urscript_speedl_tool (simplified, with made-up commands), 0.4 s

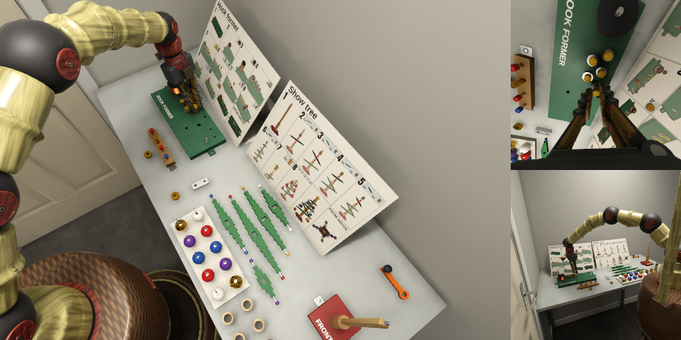R -211 806 680, 14 98 -10, 60 0 80, 14. Base. Camera 877, 1 89 46, 100 -1 0

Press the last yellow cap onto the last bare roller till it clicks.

speedl(in_tool([0.007, -0.001, 0.014, 0.00, 0.00, 0.00]), a=5)
rq_move(255)
set_base([0.000, 0.000, 0.000])
